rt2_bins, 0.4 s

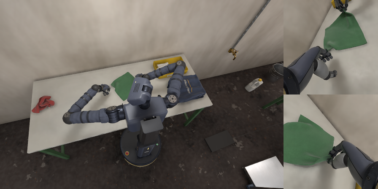R 488 -82 884, 4 2 -100, 94 35 5, 1, tips 16 41 123, 20 57 125, 5 57 125, -13 52 122, -28 55 109. L 433 255 890, -3 3 -100, -75 66 5, 45, tips 15 -16 124, 21 -76 125, 4 -77 125, -13 -77 122, -28 -80 109. Base. Camera -368 184 2170, 47 -18 -87, -28 -96 5

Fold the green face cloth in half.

0 140 100 128 128 128 131 255 128 128 128 128 128 128 128 128 128 128 128 128 128 128 128 134 89 130 129 128 142 134 128 128 128 128 128 128 128 128 128 128 128 128 128 128 128 128 128 128
